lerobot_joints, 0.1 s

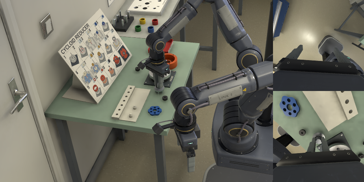R joints -5 35 21 100 -35 61 -14, 448 -86 48, 0 0 -100, 86 -51 0, 19. L joints 7 -21 -27 105 -26 84 -4, 203 461 200, 0 0 -100, 47 -88 0, 110. Torso joints 405. Base. Camera -10 1367 1186, 29 -74 -61, -95 -30 -9
{"right_j1.pos": -5.4, "right_j2.pos": 35.0, "right_j3.pos": 21.1, "right_j4.pos": 99.7, "right_j5.pos": -35.0, "right_j6.pos": 61.1, "right_j7.pos": -14.4, "right_grip.pos": 17, "left_j1.pos": 6.5, "left_j2.pos": -21.4, "left_j3.pos": -26.6, "left_j4.pos": 104.5, "left_j5.pos": -26.1, "left_j6.pos": 83.9, "left_j7.pos": -3.9, "left_grip.pos": 100, "t1.pos": 405.2, "forward.pos": 0.0, "left.pos": 0.0, "turn_left.pos": 0.0}

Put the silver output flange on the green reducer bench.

{"right_j1.pos": -5.5, "right_j2.pos": 35.3, "right_j3.pos": 20.8, "right_j4.pos": 100.1, "right_j5.pos": -35.4, "right_j6.pos": 60.4, "right_j7.pos": -14.0, "right_grip.pos": 0, "left_j1.pos": 6.5, "left_j2.pos": -21.3, "left_j3.pos": -26.6, "left_j4.pos": 104.5, "left_j5.pos": -26.1, "left_j6.pos": 83.9, "left_j7.pos": -3.9, "left_grip.pos": 100, "t1.pos": 405.3, "forward.pos": 0.1, "left.pos": 0.0, "turn_left.pos": 0.0}
